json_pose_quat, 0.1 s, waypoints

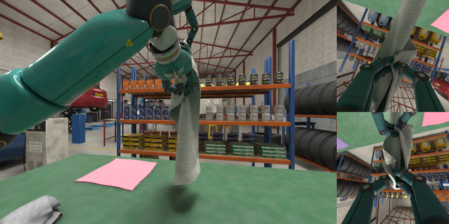R 610 20 1318, 71 -26 -66, 30 95 -5, 0, tips 0 -6 146, 12 6 147, -12 5 148. L 607 28 1174, 90 -19 -39, 7 95 -30, 0, tips 0 10 146, 12 -5 147, -12 -7 147. Base. Head 9 0. Camera 197 13 1106, 99 15 0, 15 -99 0
{"right": {"position": [0.610, 0.020, 1.318], "rotation": [0.403, 0.128, 0.902, -0.086], "gripper": 0.000, "thumb": [0.000, -0.006, 0.146], "index": [0.012, 0.006, 0.147], "middle": [-0.012, 0.005, 0.148]}, "left": {"position": [0.607, 0.028, 1.174], "rotation": [0.533, -0.054, 0.831, -0.148], "gripper": 0.000, "thumb": [0.000, 0.010, 0.146], "index": [0.012, -0.005, 0.147], "middle": [-0.012, -0.007, 0.147]}, "base": [0.000, 0.000, 0.000], "head": [0.150, 0.001]}

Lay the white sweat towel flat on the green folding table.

{"right": {"position": [0.608, 0.017, 1.318], "rotation": [0.406, 0.117, 0.902, -0.090], "thumb": [0.000, 0.019, 0.131], "index": [0.012, -0.013, 0.137], "middle": [-0.012, -0.015, 0.137]}, "left": {"position": [0.606, 0.030, 1.174], "rotation": [0.532, -0.044, 0.834, -0.140], "thumb": [0.000, -0.016, 0.132], "index": [0.012, 0.014, 0.137], "middle": [-0.012, 0.013, 0.137]}, "head": [0.167, 0.001]}
